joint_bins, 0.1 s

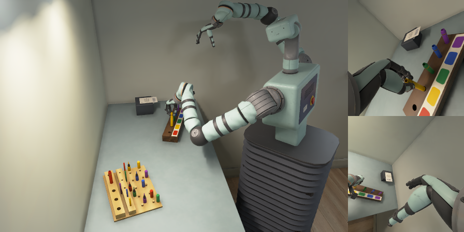R joints 142 40 -89 80 -110 101 -142, 490 21 496, 0 0 -100, 100 0 0, 81, tips 13 -10 103, 18 89 104, 3 90 105. L joints 47 35 -25 100 60 -110 80, 580 201 122, 0 0 -100, -99 -12 0, 7, tips 14 -28 105, 21 -47 106, 5 -48 105. Torso joints 240. Base. Camera -313 1270 934, 55 -66 -51, -78 -63 -2

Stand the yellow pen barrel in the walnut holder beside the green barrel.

128 128 128 128 128 128 128 255 128 128 128 128 128 128 128 128 128 127 128 127 128 126 130 127 0 128 128 128 128 128 128 128 128 128 128 128 128 128
